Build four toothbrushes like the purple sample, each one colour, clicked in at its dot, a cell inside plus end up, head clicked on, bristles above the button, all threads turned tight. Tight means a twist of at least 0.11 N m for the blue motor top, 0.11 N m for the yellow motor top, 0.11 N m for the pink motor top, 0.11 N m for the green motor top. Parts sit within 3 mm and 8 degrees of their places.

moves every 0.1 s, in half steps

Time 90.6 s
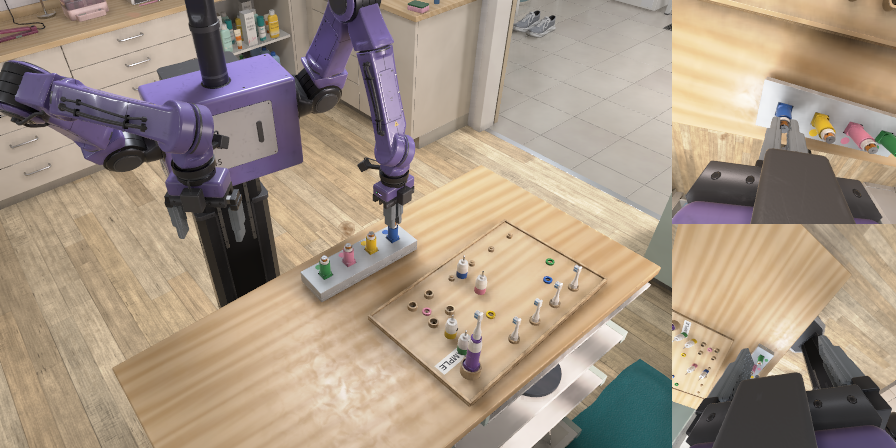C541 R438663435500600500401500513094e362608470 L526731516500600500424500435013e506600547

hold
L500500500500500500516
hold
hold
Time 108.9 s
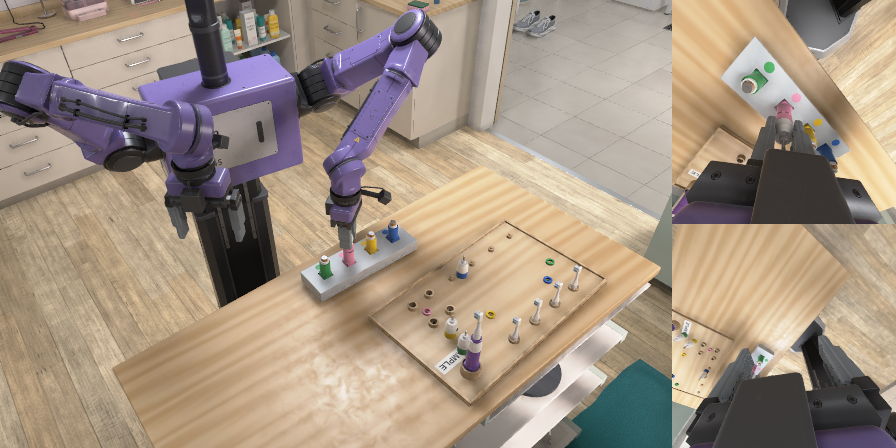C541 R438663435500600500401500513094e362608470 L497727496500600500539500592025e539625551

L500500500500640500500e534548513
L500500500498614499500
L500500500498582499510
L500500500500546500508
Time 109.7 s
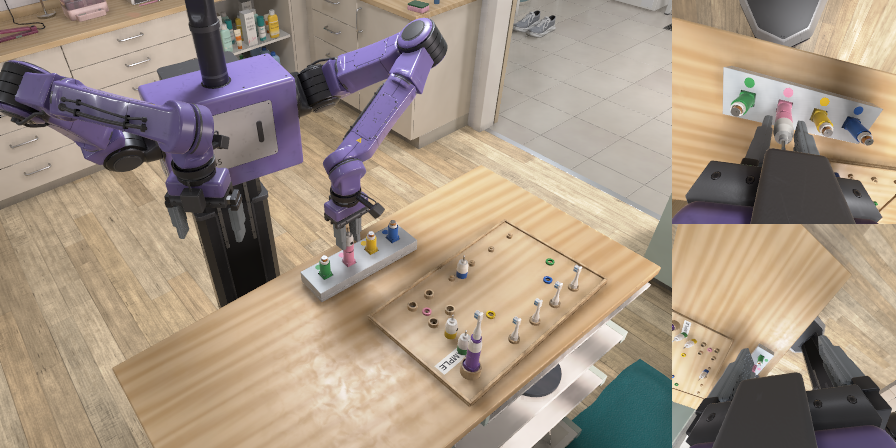C541 R438663435500600500401500513094e362608470 L497727496500600500573500569033e543630552

L499500502500360500500
L500500500500354500500e464452486
L500498500500352500500
L500498500500350500500
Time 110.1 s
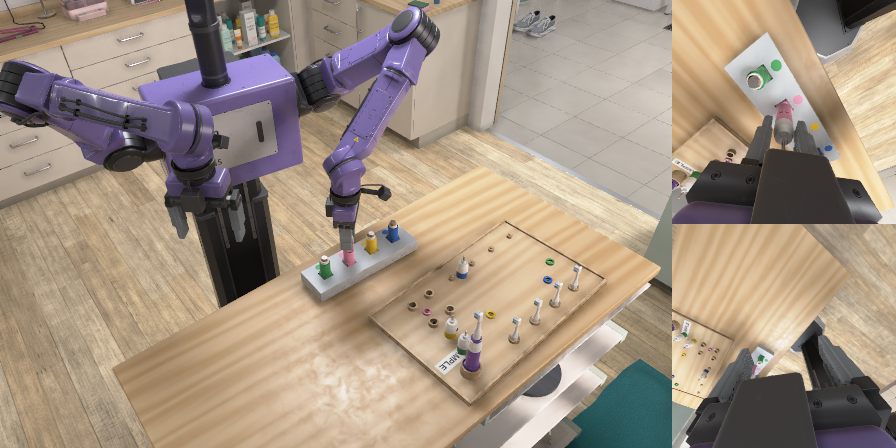C541 R438663435500600500401500513094e362608470 L497728496500600500506500600033e538623550

L500498500500350500500e451446484
L500500500500350500500
L500500500500352500500
L500500500500352500500
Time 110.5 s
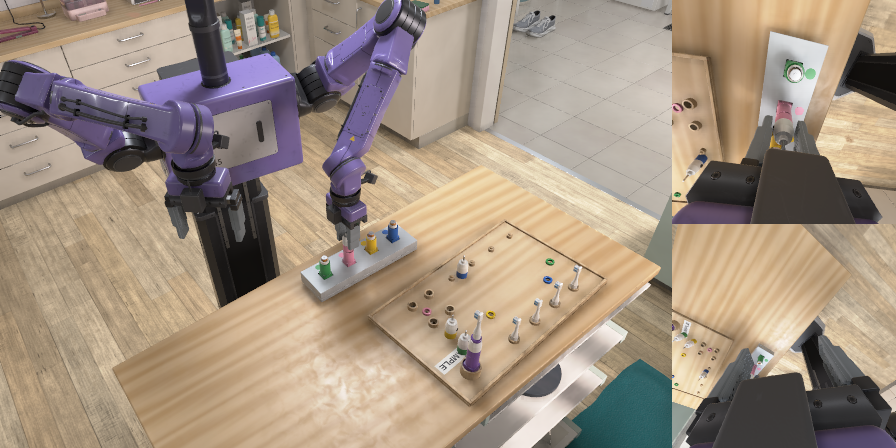C541 R438663435500600500401500513094e362608470 L497727496500600500433500575033e530615547

L500498500500352500500e429450480
L500498500500350500500
L500498500500350500500
L502500501500350500500
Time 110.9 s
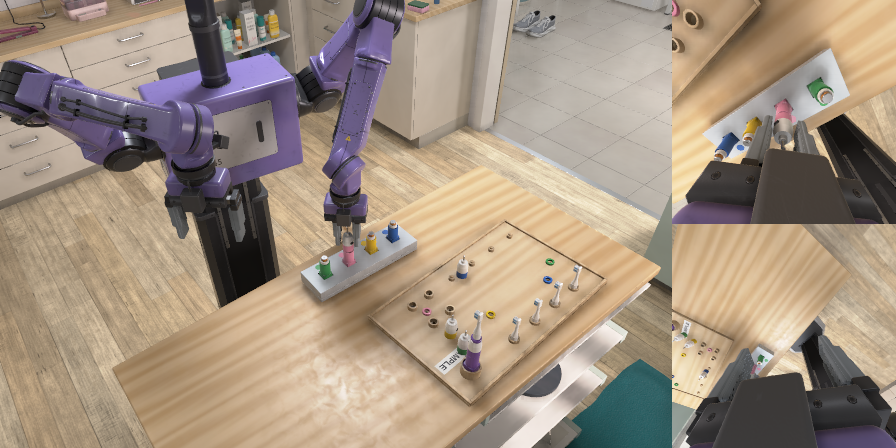C541 R438663435500600500401500513094e362608470 L497727496500600500400500506033e518607544

L501500498500352500500e421468482
L501500498500352500500
L501500498500352500500
L500500500498352499500
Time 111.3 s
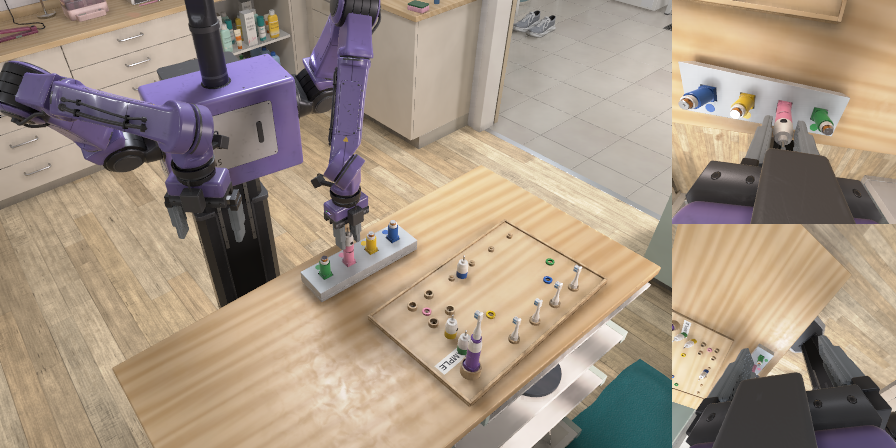C541 R438663435500600500401500513094e362608470 L497727496500600501425501434033e506602541

L500500500498352499500e429484484
L500500500498352499500
L500500500499352502500
L500500500499352502500
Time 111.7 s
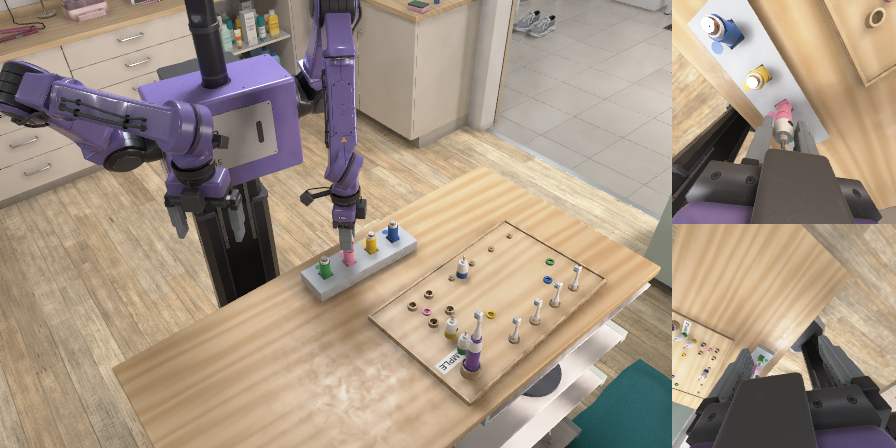C541 R438663435500600500401500513094e362608470 L497727496500600500494500400033e495600539

L502500501499352502500
L502498501500352500500
L500498500500360500500
L500498500500396500500
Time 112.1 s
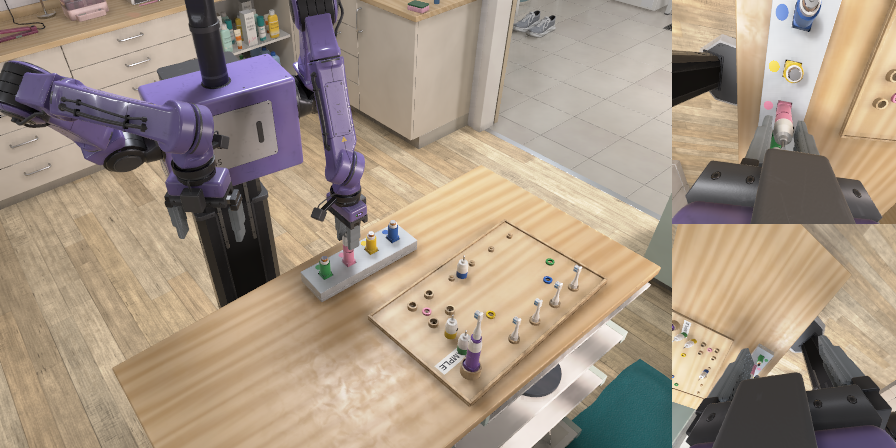C541 R438663435500600500401500513094e362608470 L497727496500600500565500424033e485600537

L498500499500438500500
hold
L501500498500492500467
hold
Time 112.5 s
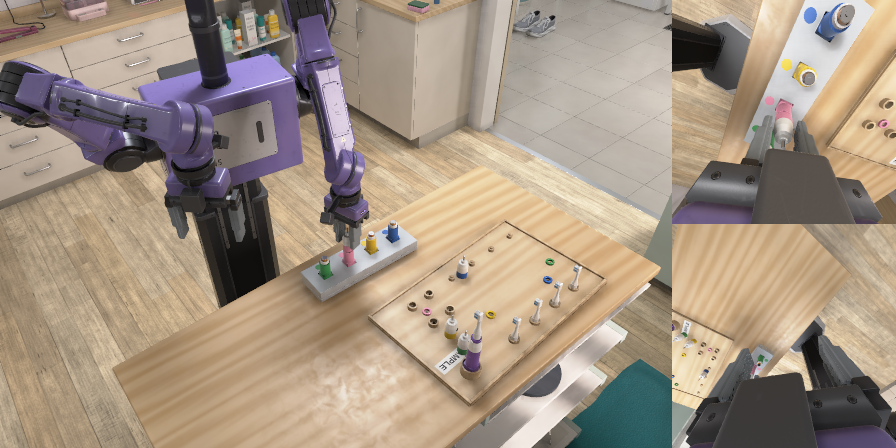C541 R438663435500600500401500513094e362608470 L497727496500600500578500437033e481600536

hold
hold
hold
hold
hold
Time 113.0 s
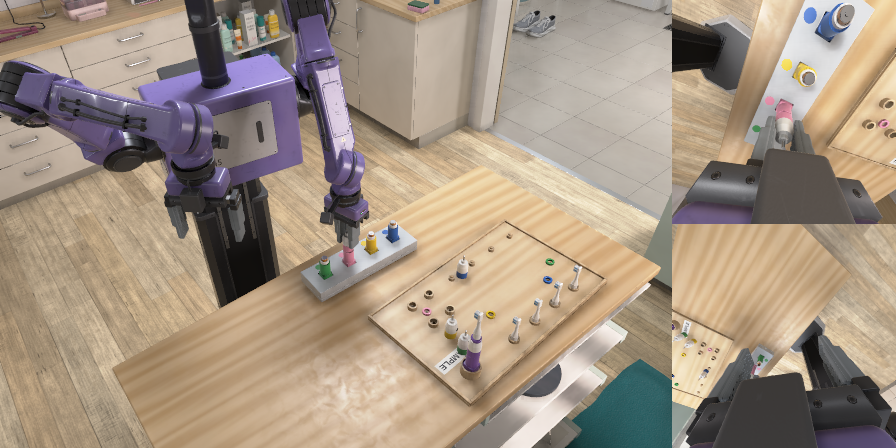C541 R438663435500600500401500513094e362608470 L497727496500600500578500437025e481600536

hold
R500500500 L502500501500542500500
L502500501500584500500e545496508
L502500501500622500500
L502500501500638500500
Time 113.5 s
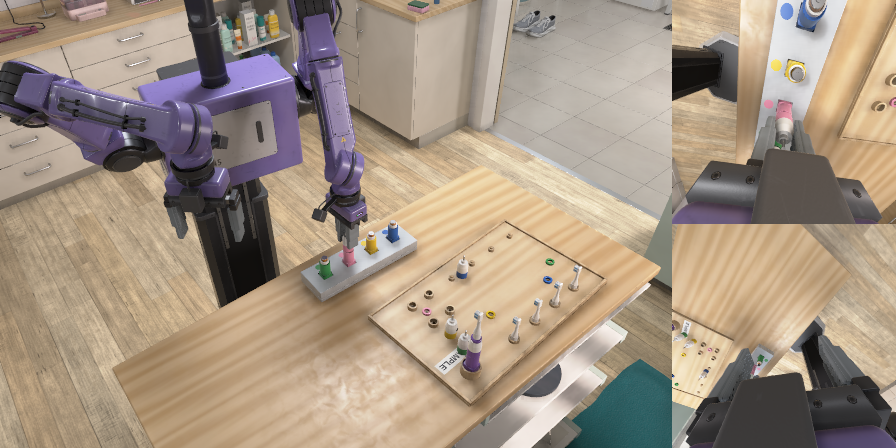C541 R437663435500600500401500513094e362608470 L497727496500600500554500416025e486600537

L502500501500644500500
L500500500500646500500
L501500498500646500500
L501500498500646500500e573510517
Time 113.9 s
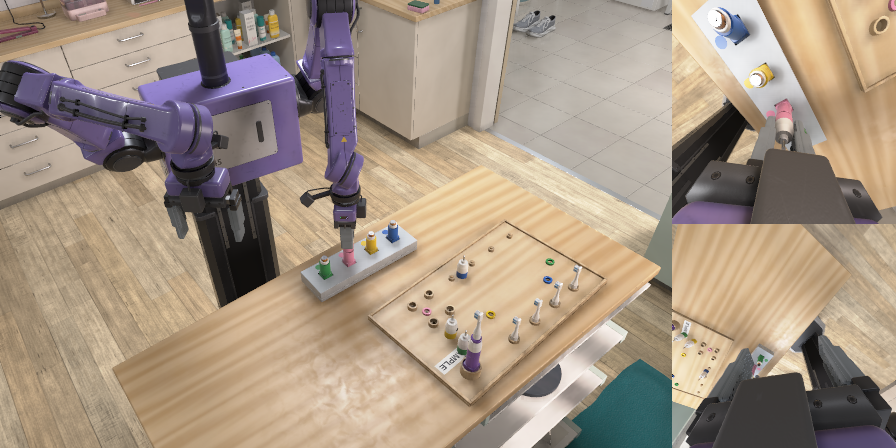C541 R437663435500600500401500513094e362608470 L497727496500600500481500402025e495600539

L501500498500646500500
L501500498500646500500
L501500498500646500500
L501500498500644500500e582526521
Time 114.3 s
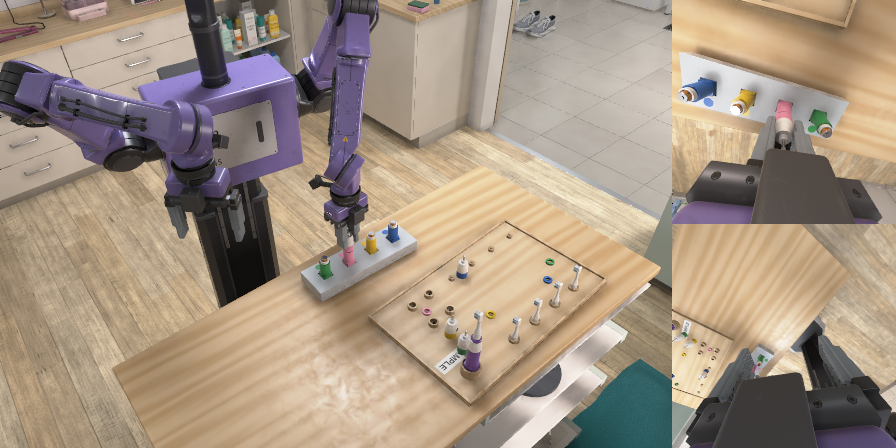C541 R438663435500600500401500513094e362608470 L497727496500600500418500443025e506602541

L501500498500644500500
L501500498500644500500
L501500498500646500500
L501500498500646500500e581548522
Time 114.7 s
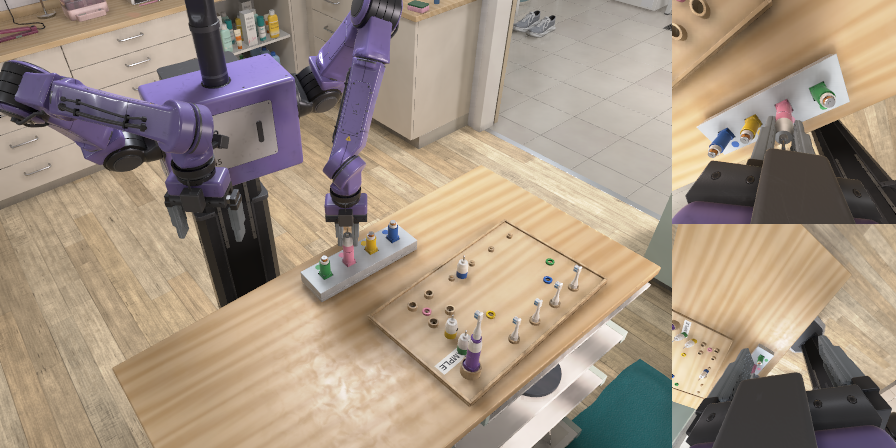C541 R438663435500600500401500513094e362608470 L497728496500600500401500515025e519607544

L500500500500646500500
L500500500500646500500
L500500500500644500500e568556521
L500500500500644500500
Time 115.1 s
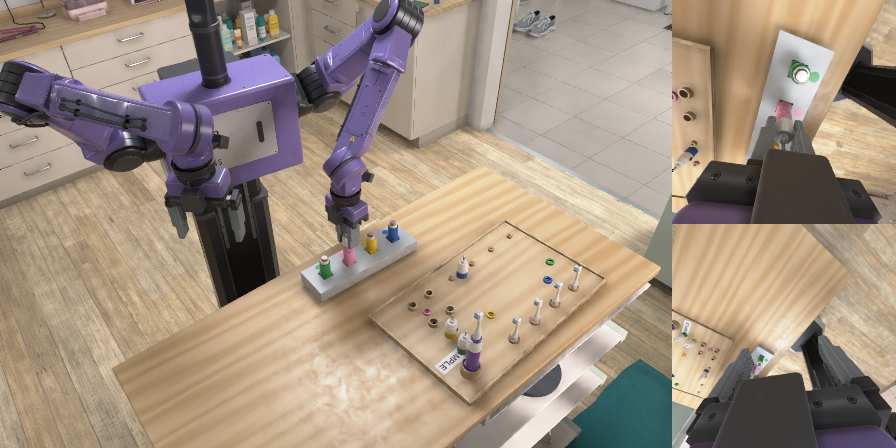C541 R438663435500600500401500513094e362608470 L497728496500600500439500580025e530615547

L500500500500646500500
L500500500500646500500
L500500500500646500500e547554516
L500500500500646500500
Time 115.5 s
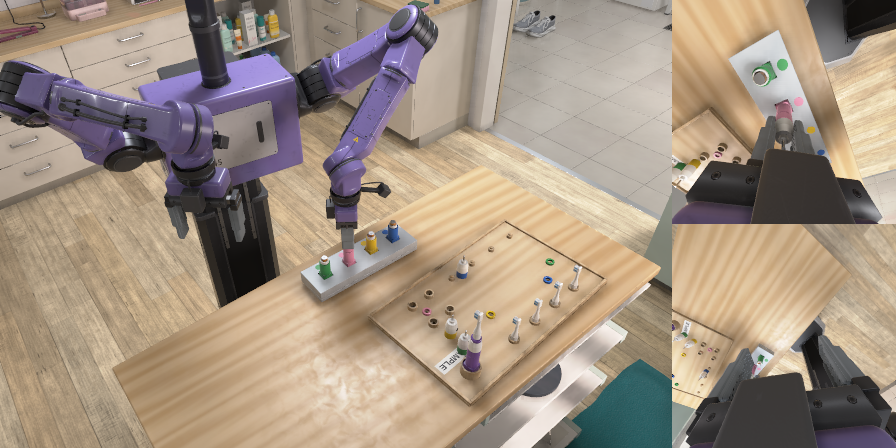C541 R438663435500600500401500513094e362608470 L497728496500600500511500599025e538623550

L500500500500646500500
L500500500500640500500e534550513
L500500500500614500500
L500500500500582500510
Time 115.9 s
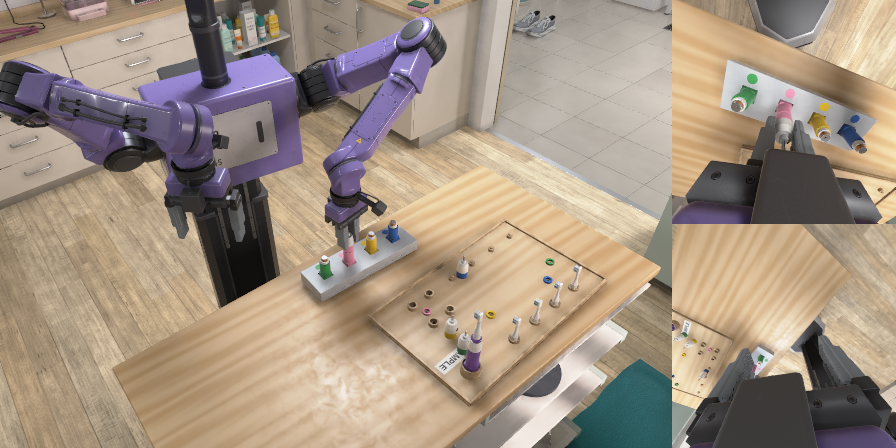C541 R438663435500600500401500513094e362608470 L497728496500600500575500566025e543631552

L500500500500546500508
L500500500500522500500
hold
L500500500500496500500
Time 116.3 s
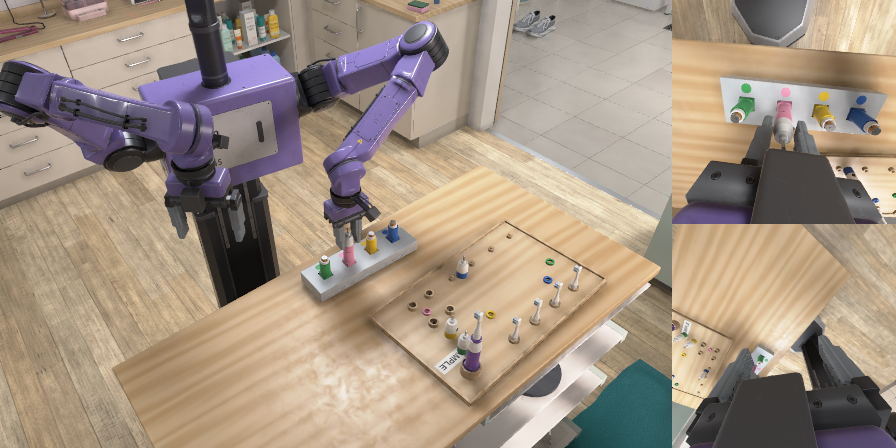C541 R438663435500600500401500513094e362608470 L497728496500600500587500550033e545632552

L500500500500458500500
L499500502500414500500
L500500500500378500500e477462492
L499500502500360500500
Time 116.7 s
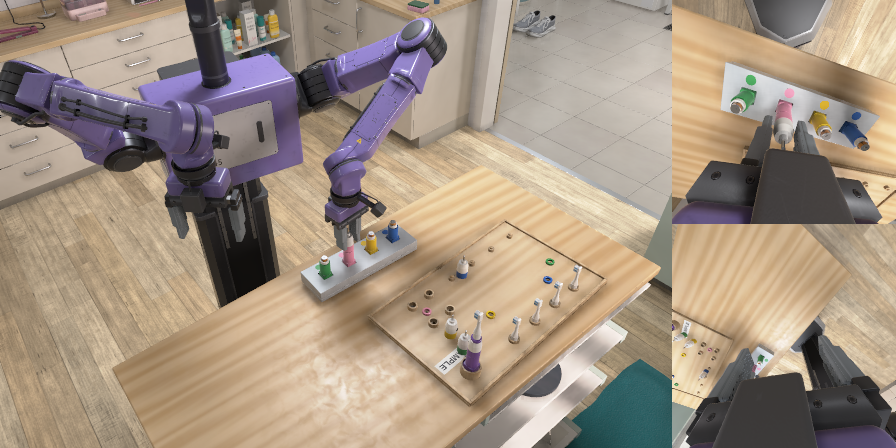C541 R438663435500600500401500513094e362608470 L497728496500600500567500575033e542629551

L500500500500354500500
L500498500500352500500e461450486
L500500500500350500500
L500498500500350500500
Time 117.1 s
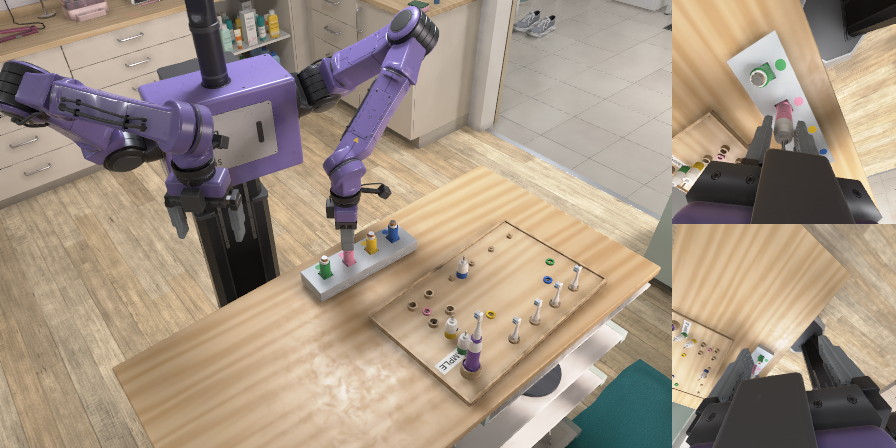C541 R438663435500600500401500513094e362608470 L497728496500600500496500600033e537622550

L500500500500350500500e447446482
L500498500500350500500
L500500500500352500500
L500500500500352500500e429450480
